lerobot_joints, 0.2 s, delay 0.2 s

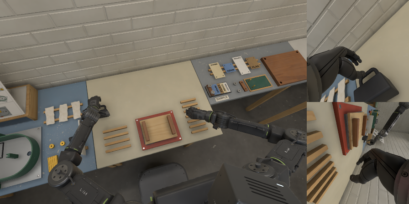R joints 31 72 -68 120 19 -10 -24, 464 -208 928, 79 0 -61, 0 100 0, 22, tips 12 16 104, 13 63 105, 6 37 62, -8 34 55, -18 32 50. L joints 57 51 -78 74 37 -27 47, 651 321 895, 23 -1 -97, -97 7 -23, 25, tips 13 -21 105, 20 -58 105, 6 -58 105, -8 -34 55, -18 -33 50. Torso joints 802. Base. Camera 192 146 1830, 38 -15 -91, -26 -96 5
{"right_j1.pos": 31.1, "right_j2.pos": 72.1, "right_j3.pos": -68.2, "right_j4.pos": 119.8, "right_j5.pos": 19.0, "right_j6.pos": -10.4, "right_j7.pos": -24.4, "right_grip.pos": 27, "right_thumb_x.pos": 12.3, "right_thumb_y.pos": 15.5, "right_thumb_z.pos": 104.2, "right_index_x.pos": 12.7, "right_index_y.pos": 63.0, "right_index_z.pos": 105.1, "right_middle_x.pos": 5.7, "right_middle_y.pos": 37.0, "right_middle_z.pos": 62.0, "right_ring_x.pos": -8.3, "right_ring_y.pos": 34.3, "right_ring_z.pos": 55.2, "right_little_x.pos": -18.1, "right_little_y.pos": 32.5, "right_little_z.pos": 50.0, "left_j1.pos": 56.8, "left_j2.pos": 50.5, "left_j3.pos": -78.2, "left_j4.pos": 74.2, "left_j5.pos": 36.7, "left_j6.pos": -26.9, "left_j7.pos": 46.7, "left_grip.pos": 31, "left_thumb_x.pos": 12.8, "left_thumb_y.pos": -20.6, "left_thumb_z.pos": 104.5, "left_index_x.pos": 20.3, "left_index_y.pos": -58.3, "left_index_z.pos": 105.4, "left_middle_x.pos": 5.6, "left_middle_y.pos": -57.9, "left_middle_z.pos": 105.4, "left_ring_x.pos": -8.2, "left_ring_y.pos": -34.1, "left_ring_z.pos": 55.1, "left_little_x.pos": -18.1, "left_little_y.pos": -33.1, "left_little_z.pos": 49.6, "t1.pos": 802.3, "forward.pos": 0.0, "left.pos": 0.0, "turn_left.pos": 0.0}

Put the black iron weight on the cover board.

{"right_j1.pos": 31.1, "right_j2.pos": 72.1, "right_j3.pos": -68.1, "right_j4.pos": 119.9, "right_j5.pos": 19.0, "right_j6.pos": -10.4, "right_j7.pos": -24.4, "right_grip.pos": 27, "right_thumb_x.pos": 12.5, "right_thumb_y.pos": 15.9, "right_thumb_z.pos": 104.2, "right_index_x.pos": 12.5, "right_index_y.pos": 63.1, "right_index_z.pos": 105.0, "right_middle_x.pos": 5.7, "right_middle_y.pos": 36.9, "right_middle_z.pos": 61.6, "right_ring_x.pos": -8.3, "right_ring_y.pos": 34.3, "right_ring_z.pos": 55.2, "right_little_x.pos": -17.9, "right_little_y.pos": 32.5, "right_little_z.pos": 50.1, "left_j1.pos": 67.5, "left_j2.pos": 39.3, "left_j3.pos": -86.1, "left_j4.pos": 52.4, "left_j5.pos": 75.1, "left_j6.pos": -40.2, "left_j7.pos": 13.7, "left_grip.pos": 31, "left_thumb_x.pos": 12.8, "left_thumb_y.pos": -20.1, "left_thumb_z.pos": 104.6, "left_index_x.pos": 20.3, "left_index_y.pos": -58.3, "left_index_z.pos": 105.4, "left_middle_x.pos": 5.6, "left_middle_y.pos": -57.9, "left_middle_z.pos": 105.4, "left_ring_x.pos": -8.2, "left_ring_y.pos": -34.1, "left_ring_z.pos": 55.2, "left_little_x.pos": -17.9, "left_little_y.pos": -33.1, "left_little_z.pos": 49.6, "t1.pos": 802.4, "forward.pos": 0.0, "left.pos": 0.0, "turn_left.pos": 0.0}
